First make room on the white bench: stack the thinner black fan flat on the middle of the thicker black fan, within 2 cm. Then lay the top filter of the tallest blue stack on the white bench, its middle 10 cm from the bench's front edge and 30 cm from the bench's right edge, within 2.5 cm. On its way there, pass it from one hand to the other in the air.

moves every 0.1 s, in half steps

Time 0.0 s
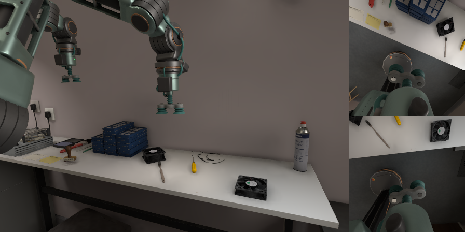C511 R495519392501600501597500474040e427433382 L402496451501600500597499475040e339438406

hold
R506504501
R515512503
R537526509
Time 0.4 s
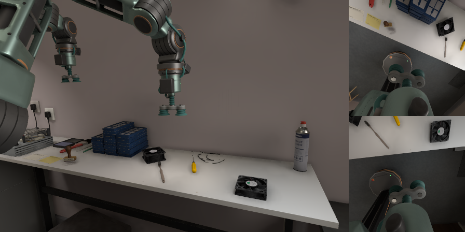C511 R497521392501600501597500474040e428433383 L402496451501600500597499475040e339438406

R558542516
R576556519
R584562523499500498500
R588564522
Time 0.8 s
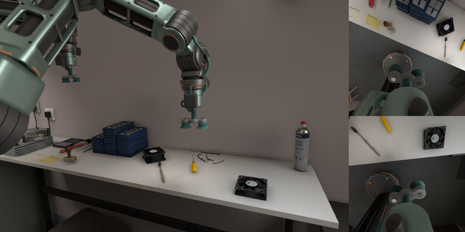C511 R513532397500600500597500474040e445440387 L402496451501600500597499475040e339438406

R588564522
R588566522
R590566524500500497500
R591566523
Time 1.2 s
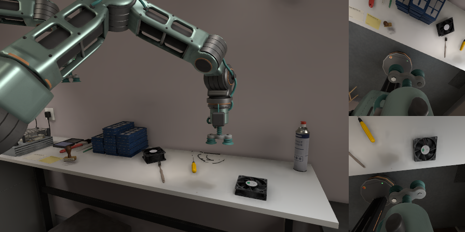C511 R532546402501600499597499474040e464452388 L402496451501600500597499475040e339438406

R590564524
R588564522
R588566522500500497500
R586564522
